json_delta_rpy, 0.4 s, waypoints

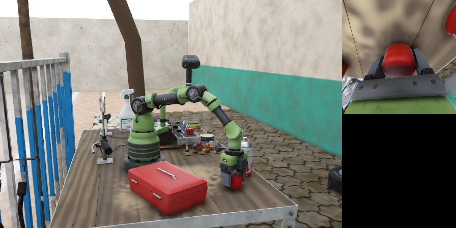R 403 21 904, 0 0 -100, 33 94 0, 65. Camera 796 -982 1362, -54 82 -19, 83 55 0

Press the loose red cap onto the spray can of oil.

{"arm": {"position": {"x": -3.4, "y": 5.6, "z": 92.4}, "rotation": {"roll": -0.3, "pitch": 0.6, "yaw": 0.0}, "grip": 0.62}}
